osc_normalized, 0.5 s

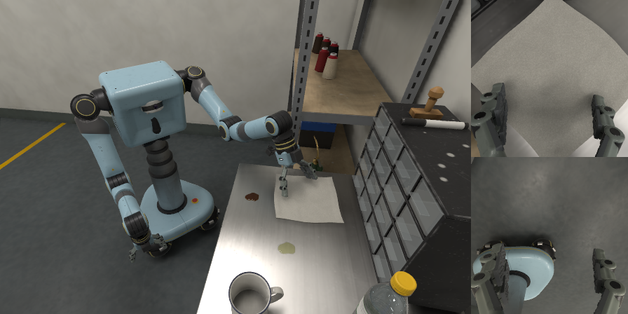R 488 -241 568, -15 0 -99, 0 -100 0, 104. L 775 259 886, 48 7 -88, 4 -100 -6, 104. Camera 1153 -233 1482, -66 42 -62, 56 83 -3

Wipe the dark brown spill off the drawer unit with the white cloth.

[0.000, 0.000, 0.000, 0.000, 0.000, 0.000, -1.00, -0.011, -0.002, -0.028, -0.004, 0.009, -0.004, -0.60]
